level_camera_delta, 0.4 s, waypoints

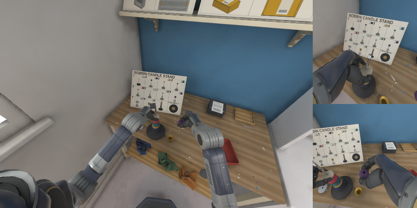R 137 512 377, -51 77 39, 60 0 80, 26, tips 15 26 125, 24 66 125, 6 69 125, -10 43 56, -22 41 51. L -8 536 441, 59 77 25, 39 0 -92, 21, tips 16 -22 124, 15 -71 125, 7 -44 67, -10 -42 59, -21 -40 53. Base. Camera 705, 0 70 71, 100 0 0

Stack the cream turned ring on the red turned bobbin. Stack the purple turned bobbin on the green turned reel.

R500500500500500500485t501508498i499496499m500496499r500500500l501499501 L499508500500500500503t500502500i500498500m500500499r500500499l500500500 B500500500
